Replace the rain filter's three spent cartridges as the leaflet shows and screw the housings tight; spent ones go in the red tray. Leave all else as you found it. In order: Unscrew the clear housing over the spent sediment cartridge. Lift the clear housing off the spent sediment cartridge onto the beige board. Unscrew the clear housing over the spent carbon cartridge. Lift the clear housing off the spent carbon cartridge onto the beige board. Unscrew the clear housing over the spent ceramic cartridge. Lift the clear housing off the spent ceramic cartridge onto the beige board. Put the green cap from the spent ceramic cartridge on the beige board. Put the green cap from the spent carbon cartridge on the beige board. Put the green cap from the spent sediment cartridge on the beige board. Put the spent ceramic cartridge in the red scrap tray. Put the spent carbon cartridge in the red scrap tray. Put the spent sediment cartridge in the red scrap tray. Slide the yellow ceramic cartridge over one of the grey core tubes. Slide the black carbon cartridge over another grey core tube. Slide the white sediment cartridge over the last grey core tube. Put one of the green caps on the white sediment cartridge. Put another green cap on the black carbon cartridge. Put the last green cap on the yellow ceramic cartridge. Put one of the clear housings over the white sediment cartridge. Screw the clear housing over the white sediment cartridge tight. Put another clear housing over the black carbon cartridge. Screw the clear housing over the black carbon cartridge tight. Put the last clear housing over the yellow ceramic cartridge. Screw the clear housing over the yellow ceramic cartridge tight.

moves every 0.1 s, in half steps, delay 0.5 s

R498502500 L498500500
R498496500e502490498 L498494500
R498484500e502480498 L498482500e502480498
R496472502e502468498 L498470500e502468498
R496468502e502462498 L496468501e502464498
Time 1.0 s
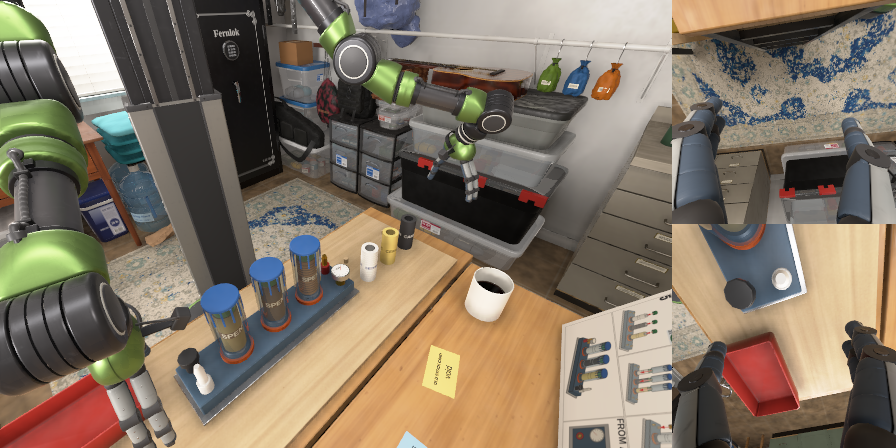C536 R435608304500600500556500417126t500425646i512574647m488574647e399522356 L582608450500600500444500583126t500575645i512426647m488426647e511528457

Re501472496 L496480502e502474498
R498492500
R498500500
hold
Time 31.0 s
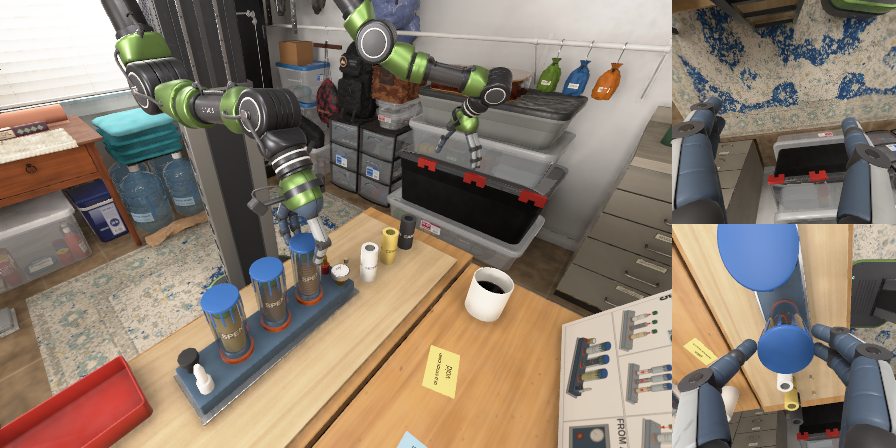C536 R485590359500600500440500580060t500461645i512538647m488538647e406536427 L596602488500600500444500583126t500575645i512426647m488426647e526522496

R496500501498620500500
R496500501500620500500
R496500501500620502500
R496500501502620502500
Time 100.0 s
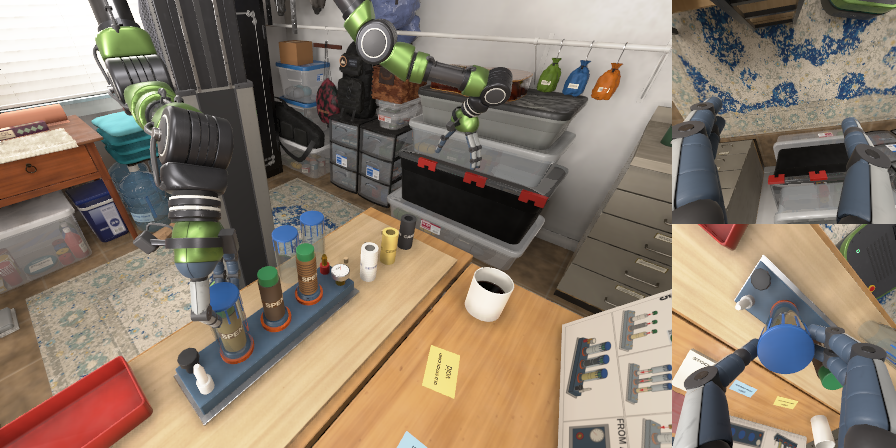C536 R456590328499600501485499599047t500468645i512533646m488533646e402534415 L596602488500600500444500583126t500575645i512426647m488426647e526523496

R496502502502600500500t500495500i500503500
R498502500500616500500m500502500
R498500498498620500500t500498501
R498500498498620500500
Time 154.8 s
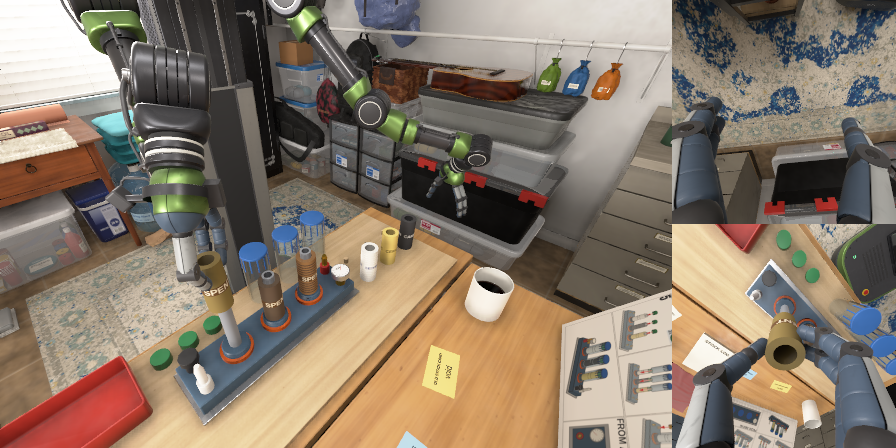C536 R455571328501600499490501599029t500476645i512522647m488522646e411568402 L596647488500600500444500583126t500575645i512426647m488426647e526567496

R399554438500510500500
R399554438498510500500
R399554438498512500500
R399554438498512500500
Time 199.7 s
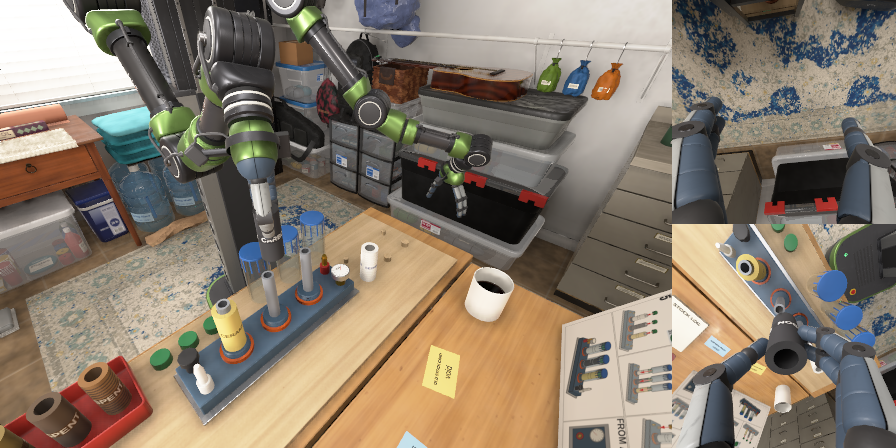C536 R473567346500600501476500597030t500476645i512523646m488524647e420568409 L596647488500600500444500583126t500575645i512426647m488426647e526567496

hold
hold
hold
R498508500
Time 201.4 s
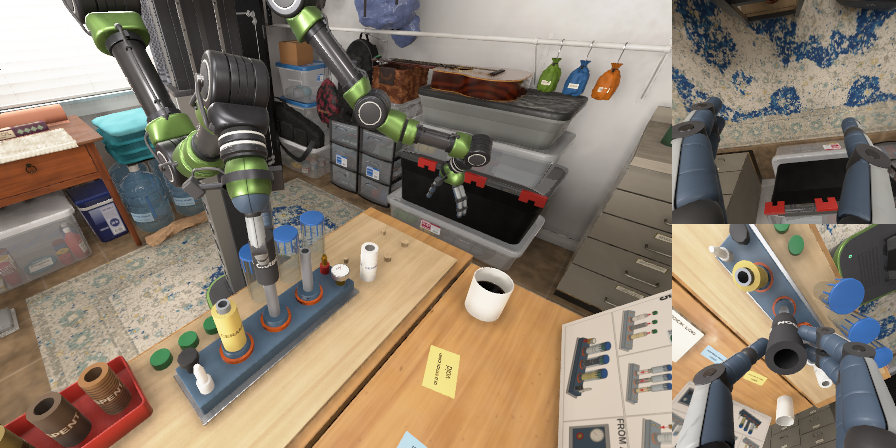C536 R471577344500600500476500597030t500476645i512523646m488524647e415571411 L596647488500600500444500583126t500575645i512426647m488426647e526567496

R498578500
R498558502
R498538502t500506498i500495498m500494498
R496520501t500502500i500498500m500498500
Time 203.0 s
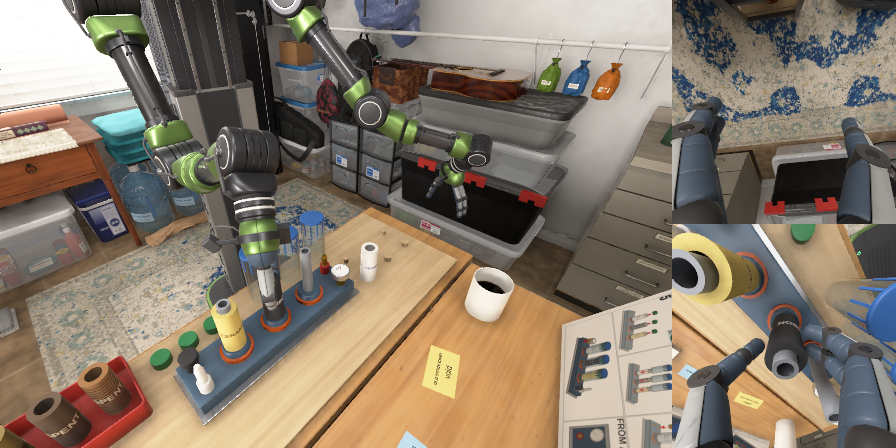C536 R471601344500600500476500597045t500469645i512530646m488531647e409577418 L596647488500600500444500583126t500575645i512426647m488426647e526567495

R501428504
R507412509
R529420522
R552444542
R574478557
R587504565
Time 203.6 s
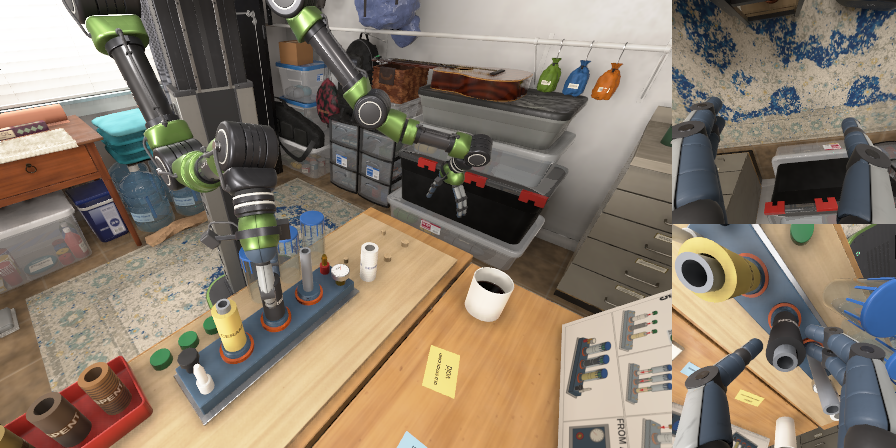C536 R471598344500600500477500597047t500468645i512531646m488531647e409577417 L596647488500600500444500583126t500575645i512426647m488426647e526567496

R592524571
R594530571500498500500
R592532571
R592534569
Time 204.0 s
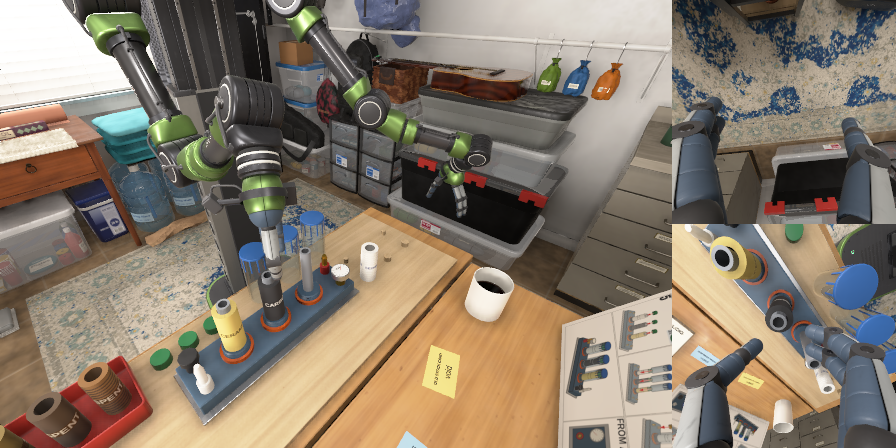C536 R477583349500600500477500597047t500468645i512531646m488531647e418572416 L596647488500600500444500583126t500575645i512426647m488426647e526567496

R590538569
R587540565
R570546556
R551548540
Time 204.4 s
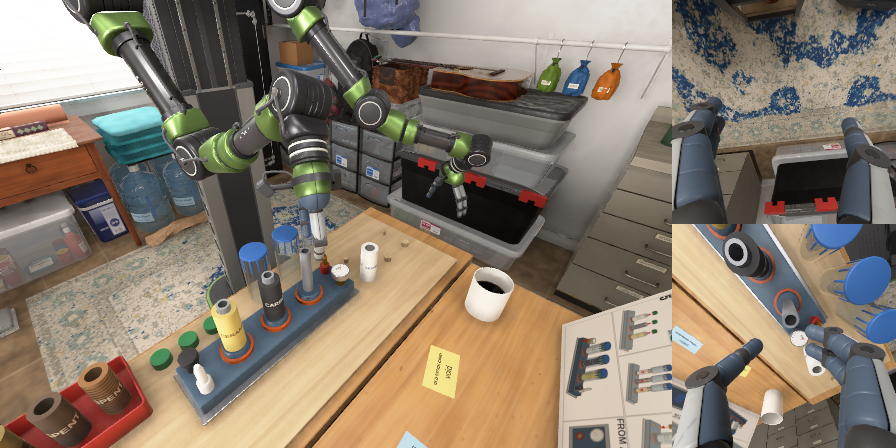C536 R493586360500600500476500597047t500468645i512531646m488531647e423571419 L596647488500600500444500583126t500575645i512426647m488426647e526567495

R529544524
R516532512
R505522505
R501514504
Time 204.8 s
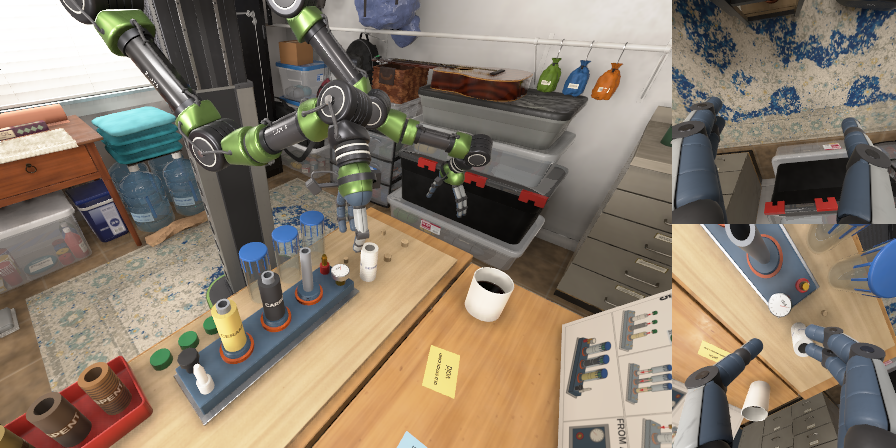C536 R510593373499600500476500597047t500468645i512531646m488531647e431567424 L596647488500600500444500583126t500575645i512426647m488426647e526567495

hold
hold
hold
R498512512
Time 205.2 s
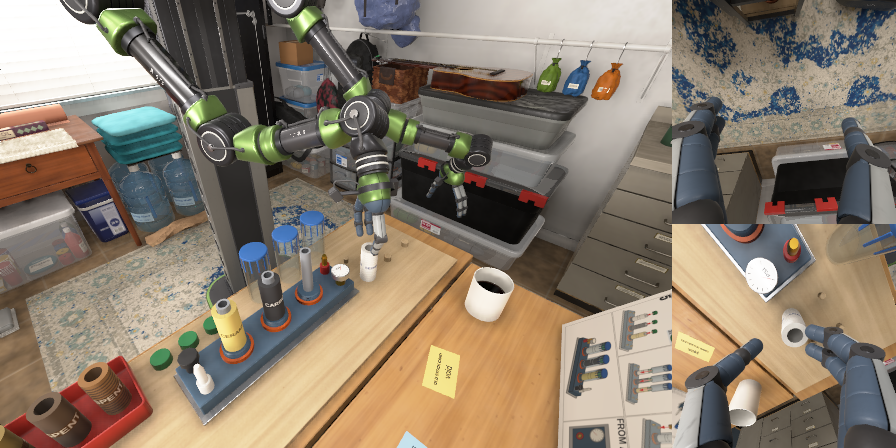C536 R517600378500600500476500597047t500468645i512531646m488531647e434565427 L596647488500600500444500583126t500575645i512426647m488426647e526568496

R499526522
R499546522
R498558512t500504500i500496500m500495500
R497556504t500505500
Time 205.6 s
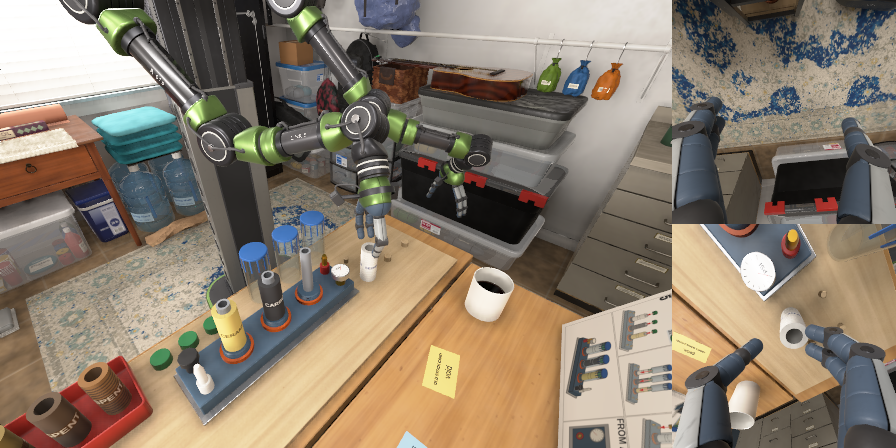C536 R518602379500600500476500597047t500468645i512531646m488531647e434565427 L596647488500600500444500583126t500575645i512426647m488426647e526568496

R496544501i500495500m500495500
R498524500t500505500i500495500m500495500
Rt500505500i500496500m500495500
Rt500505500i500496500m500495500
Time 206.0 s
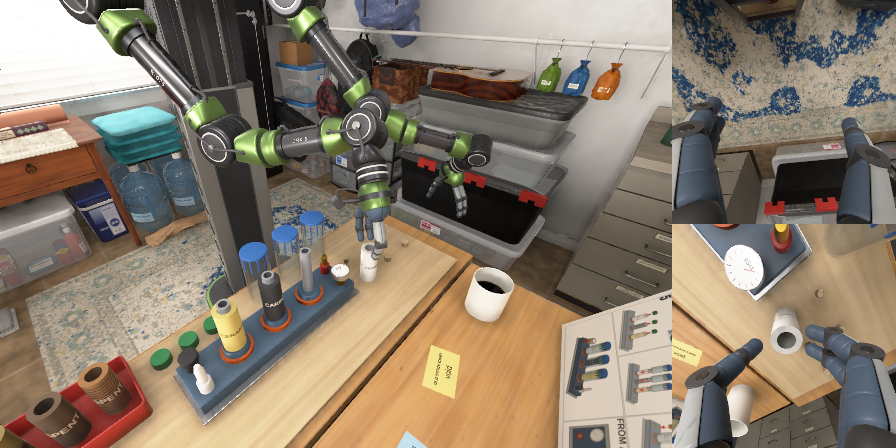C536 R518607382500600500476500597046t500468645i512531646m488531647e433567428 L596647488500600500444500583126t500575645i512426647m488426647e526568496

Rt500499500i500496500m500499500
Rt500499500i500495500
R498498500t500504499i500499500m500496499
R498480500t500510498i500498499m500493498
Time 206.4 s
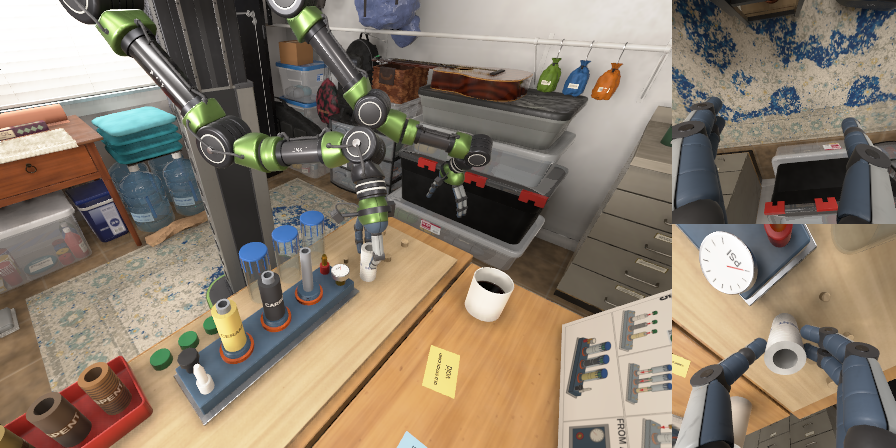C536 R518615382500600500476500597035t500474645i512526646m488525647e432568429 L596647488500600500444500583126t500575645i512426647m488426647e526568495

R496458501t500508498i500499499m500495499
R494426499t500507498i500496499m500494498
R489404495t500507498i500495499m500493498
R478390485
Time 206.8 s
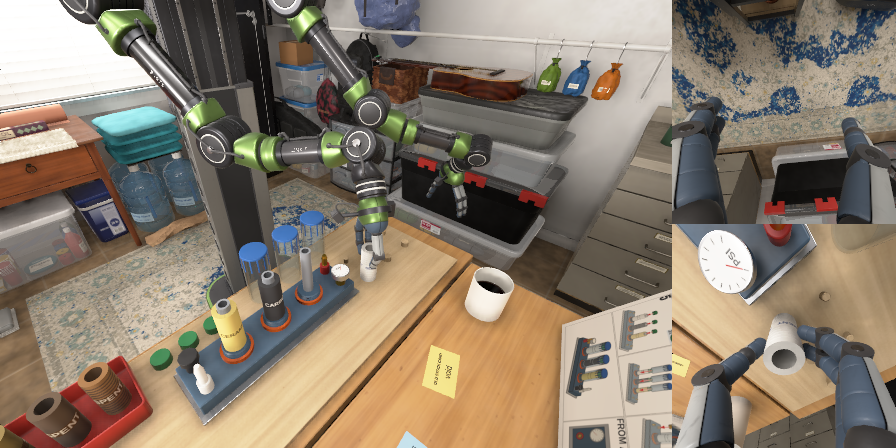C536 R518614382500600500476500597033t500473646i512522647m488524647e432568429 L596647488500600500444500583126t500575645i512426647m488426647e526568495

R463392477t500508498m500492498
R445402465i500494498m500491497
R432412456t500509497i500493498
R421424450
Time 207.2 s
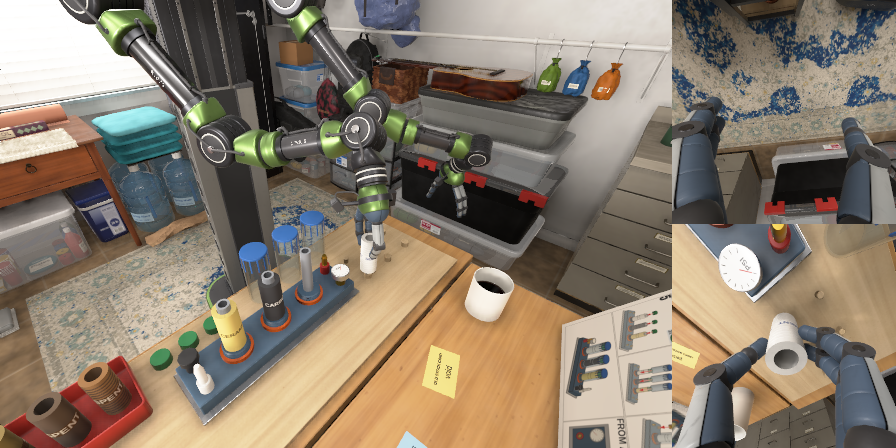C536 R518605382500600500476500597031t500476645i512524647m488524647e433567429 L596647488500600500444500583126t500575645i512426647m488426647e526568495

R416432446m500491498
R412438443
R414446444
R425464451
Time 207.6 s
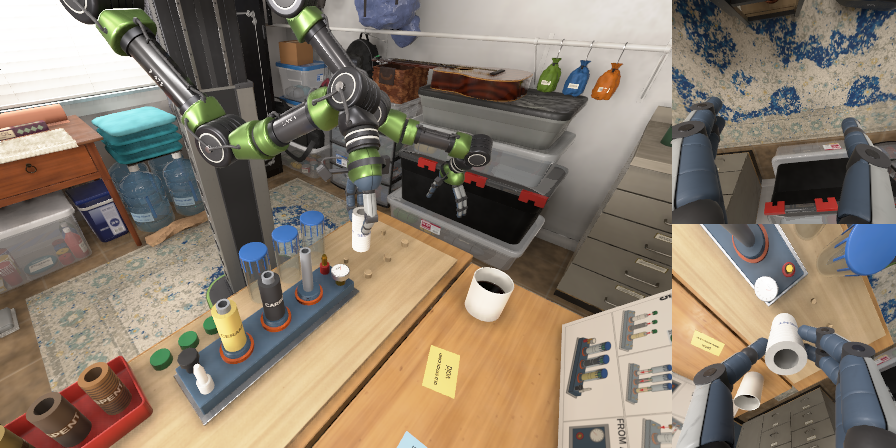C536 R511586377500600500476500597030t500476645i512523646m488524647e433566426 L596647488500600500444500583126t500575645i512426647m488426647e526568495

R439484462
R458502473
R474512485
R487514494
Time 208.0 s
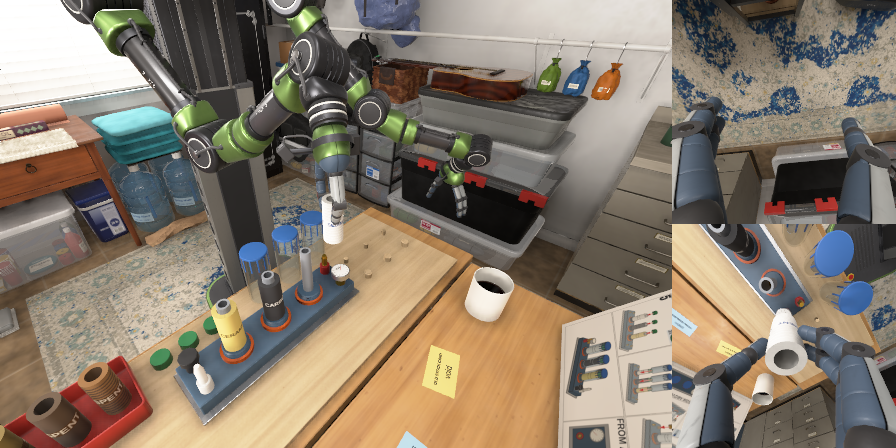C536 R496573367501600500476500597030t500476645i512523646m488524647e429567421 L596647488500600500444500583126t500575645i512426647m488426647e526568496

R494512499
R496508501
hold
hold
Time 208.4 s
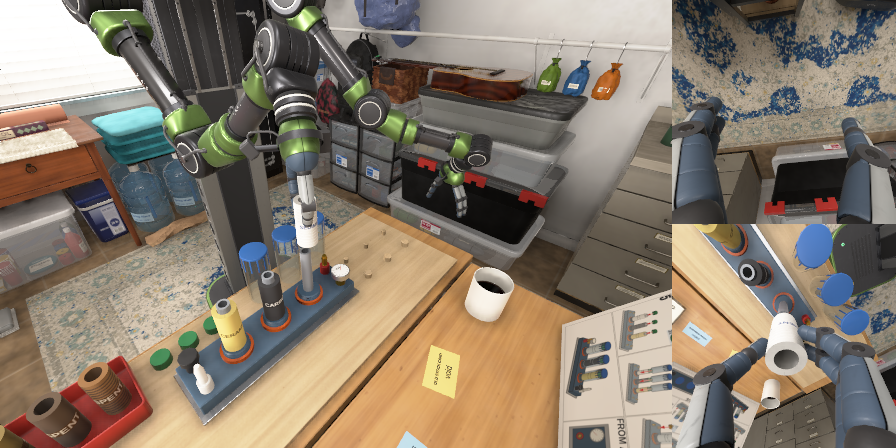C536 R486570360500600500476500597030t500476645i512523646m488524647e425568416 L596647488500600500444500583126t500575645i512426647m488426647e526567496

hold
R496508501
R496516499502500500500
R496520499504500498500
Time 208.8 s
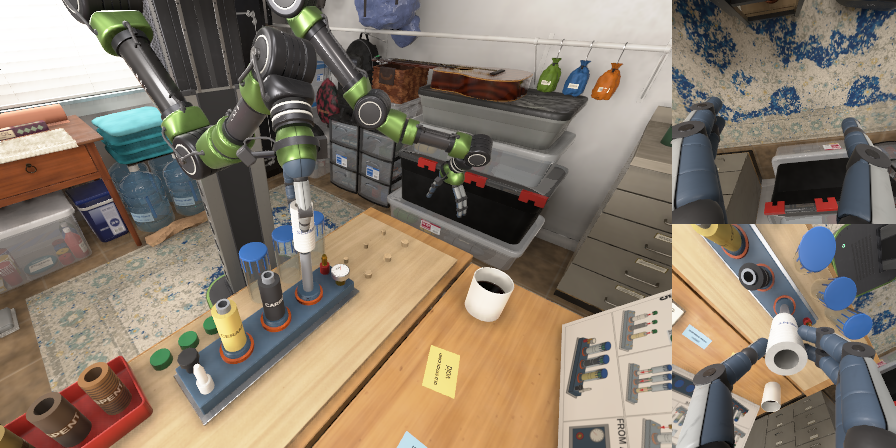C536 R485572359500600500476500597030t500476645i512523646m488524647e424569417 L596647488500600500444500583126t500575645i512426647m488426647e526567496

R496518499504500498500
R496516501
R496516501
hold
hold
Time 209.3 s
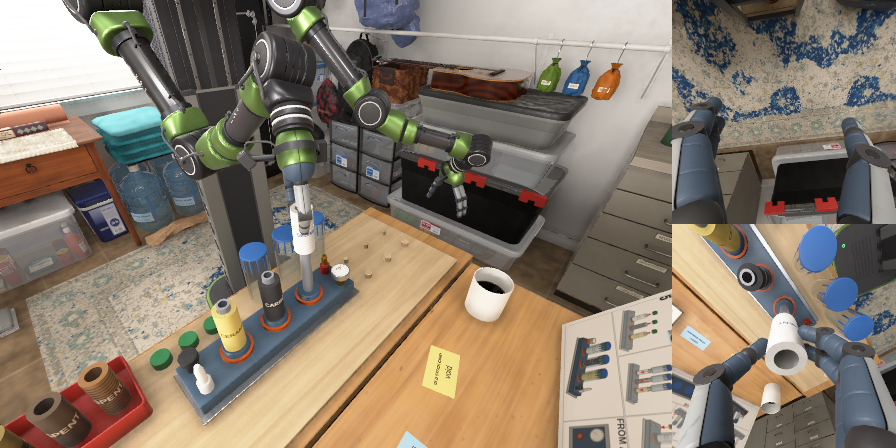C536 R485574359500600501476499597030t500476645i512523646m488524647e423570417 L596647488500600500444500583126t500575645i512426647m488426647e526567496

hold
R498522500
R498546500
R498574502
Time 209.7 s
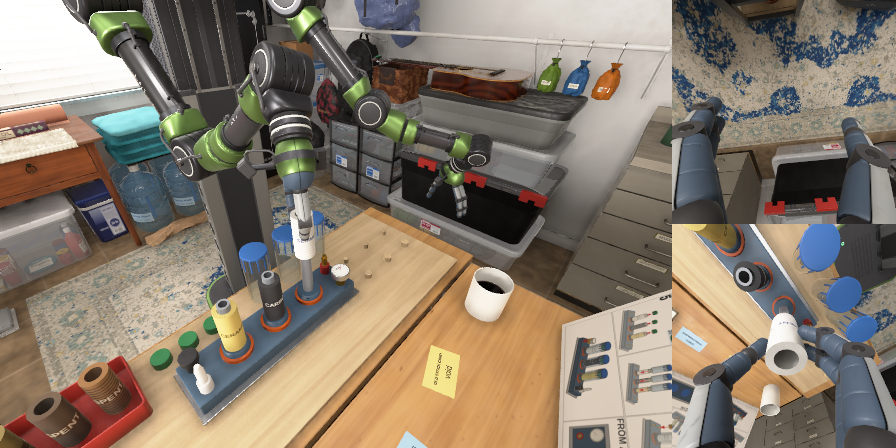C536 R485577359501600502476498597030t500476645i512523646m488524647e422571417 L596647488500600500444500583126t500575645i512426647m488426647e526567496

R496588502
R496590502
R496580501
R498558500
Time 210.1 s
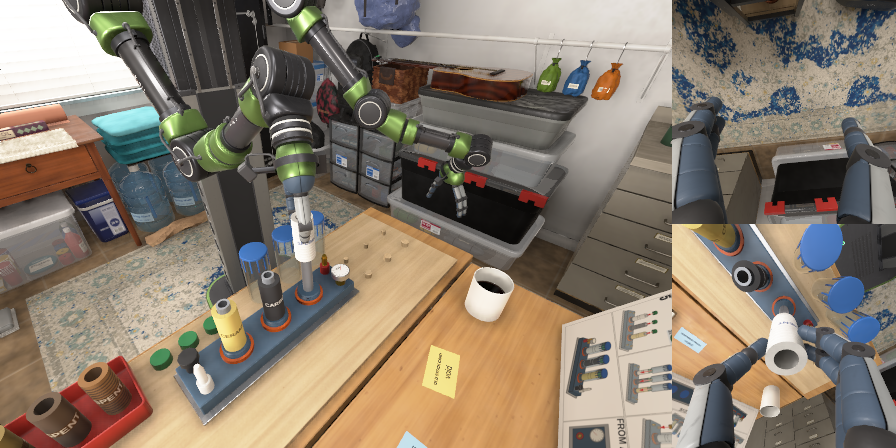C536 R485579359501600502476498597030t500476645i512523646m488524647e421571417 L596647488500600500444500583126t500575645i512426647m488426647e526567496

R498538500t500506498i500495498m500493498
R498520500t500502500i500498500m500498500
Rt500499500i500501500m500501500
Rt500498500i500502500m500502500
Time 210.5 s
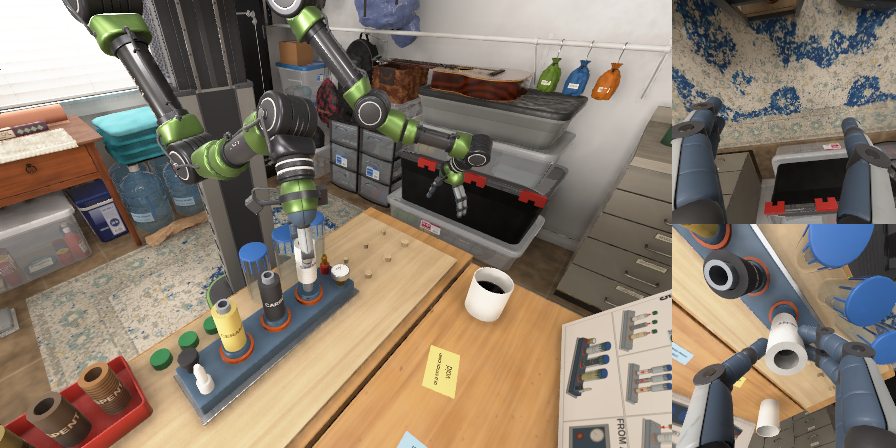C536 R485594359501600502476498597030t500476645i512523646m488524647e417575421 L596647488500600500444500583126t500575645i512426647m488426647e526567496

Rt500497500i500504500m500504500
Rt500496500i500505500m500504500
Rt500494500i500506500m500506500
hold
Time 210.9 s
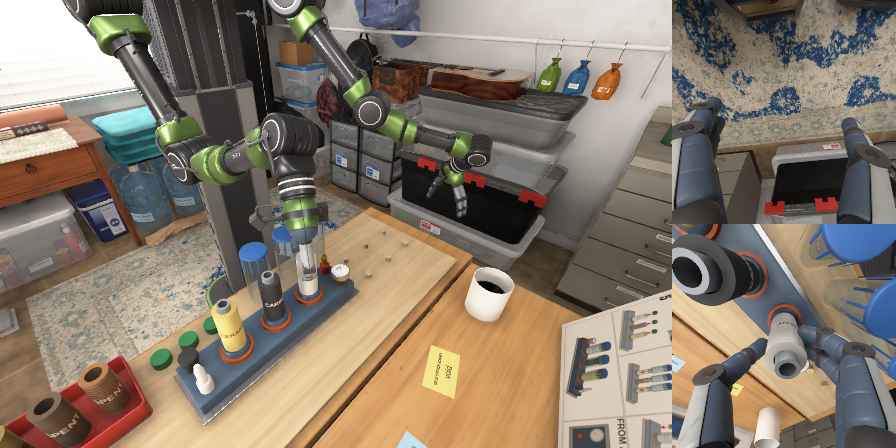C536 R485601359501600502476498597031t500475645i512523646m488524647e414576423 L596647488500600500444500583126t500575645i512426647m488426647e526567495

Ri500503500
hold
hold
hold
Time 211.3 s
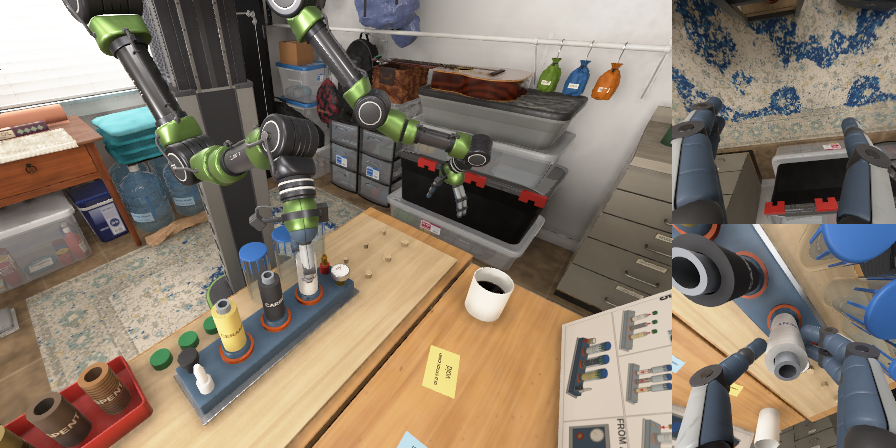C536 R485601359501600502476498597039t500472645i512527646m488528647e414577423 L596647488500600500444500583126t500575645i512426647m488426647e526567495

R496482501
R496458501498500500500m500499499
R494428499496500501500t500505500i500496500m500495499
R488412498t500500501i500500501m500499500
R463420491498502502500t500506499i500495499m500495499
R435442482t500499500i500501500m500501500
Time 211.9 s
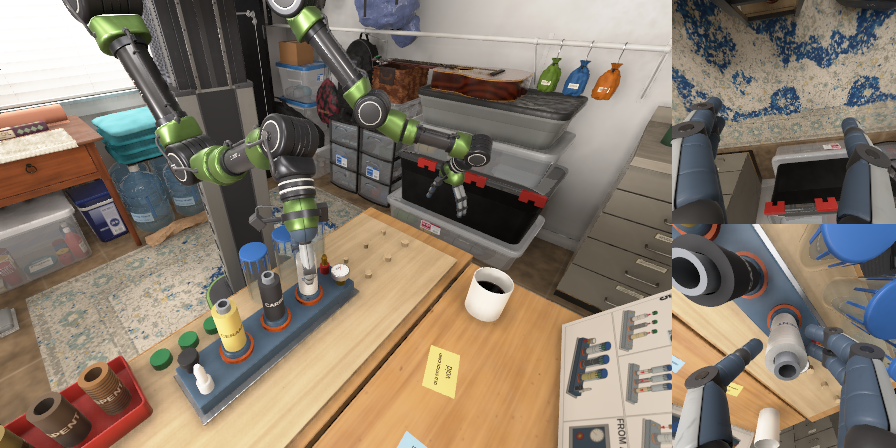C536 R485601359501600502476498597047t500468645i512531646m488532647e414577423 L596647488500600500444500583126t500575645i512426647m488426647e526567495

R410476475500502500500
R393504471500502500500
R385522470500504500500i500501500
R385530468
